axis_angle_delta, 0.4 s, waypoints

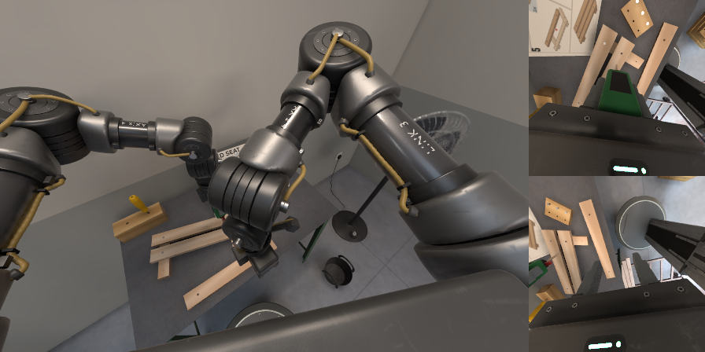R 269 -17 299, 0 -1 -100, -92 -40 0, 54. L 482 86 240, 0 0 -100, -91 -42 0, 42. Base. Camera 128 -13 770, 66 -12 -75, -17 -98 0

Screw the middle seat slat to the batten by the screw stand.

right position: -0.1 0.0 0.0
left position: -0.4 -10.3 -1.0; rotation: -0.58 -0.74 -0.35 0.2; gripper: 3.2
base: 0.0 0.0 0.0
